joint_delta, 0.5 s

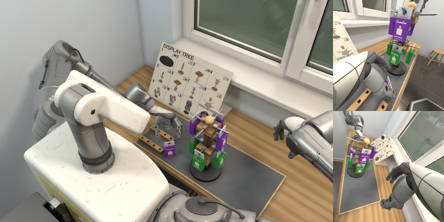R joints 64 82 -65 129 80 -46 15, 568 -243 353, 0 0 -100, 64 77 0, 60, tips 12 12 134, 26 89 136, 7 89 136, -11 43 71. L joints 61 67 -110 98 7 24 99, 502 199 133, -42 -49 -77, -75 66 0, 60, tips 12 -12 134, 26 -89 135, 7 -89 135, -11 -44 71. Torso joints 863. Base. Camera -141 -380 1192, 51 47 -72, 63 -77 -5

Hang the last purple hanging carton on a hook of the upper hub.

R500500500500500500500501t500500500i500500500m500500500r500500500 L441448522428516512457500t500500500i500500500m500500500r500500499 B500500500
